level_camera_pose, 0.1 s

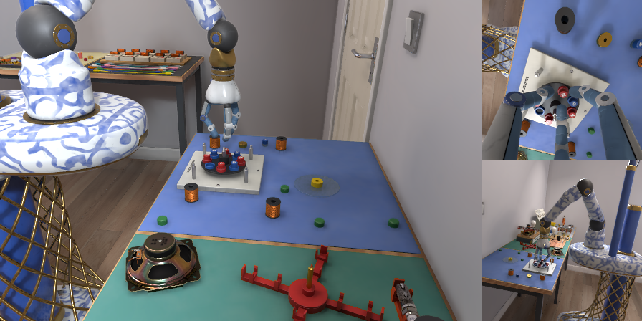R -43 382 958, 0 100 0, 98 0 -21, 29, tips 0 -22 146, 19 11 147, -19 11 146. Base. Camera 471, 1 44 90, 100 -1 0
R489596489500600500598500479029t500500500i500500500m500500500 B500500500

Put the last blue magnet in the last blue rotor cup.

R497597498500600499598500480029i501500500
